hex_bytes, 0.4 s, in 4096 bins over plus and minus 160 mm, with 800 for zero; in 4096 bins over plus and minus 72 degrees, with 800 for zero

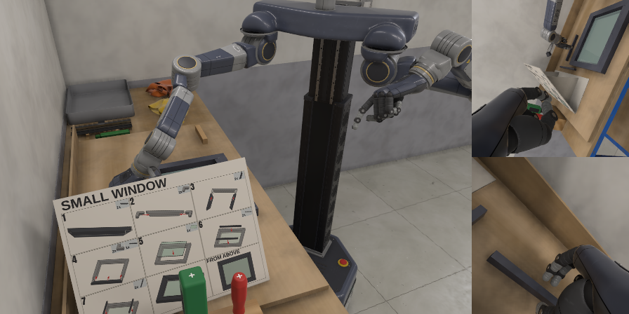R -320 700 871, -5 99 16, -95 0 -32, 30, tips 15 24 124, 24 69 126, 6 69 125, -10 40 66, -22 39 60. L 347 419 817, -15 90 -40, 99 14 -5, 0, tips 33 -78 95, 29 -110 121, 6 -40 64, -10 -38 58, -22 -37 54. Base. Camera 749, 0 51 86, 100 1 0

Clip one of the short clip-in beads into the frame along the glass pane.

8158048908047F87FBB23800800800800800800800800800800800800800800800800800800800800800FFF800800800800800800800800800800800800800800800800800800
